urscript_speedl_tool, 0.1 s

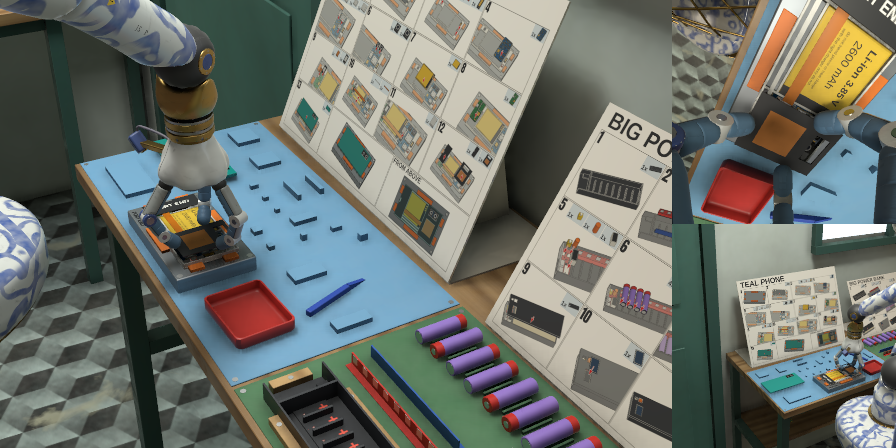R -179 669 1032, 0 100 1, 87 -1 49, 55, tips 0 -35 139, 32 17 139, -32 17 139. Base. Camera 717, 0 53 85, 100 0 0

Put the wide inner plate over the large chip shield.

speedl(in_tool([0.009, -0.001, 0.021, 0.03, -0.04, -0.06]), a=5)
rq_move(182)
set_thumb([0.000, 0.000, 0.000])
set_index([0.000, 0.000, 0.000])
set_middle([0.000, 0.000, 0.000])
set_base([0.000, 0.000, 0.00])
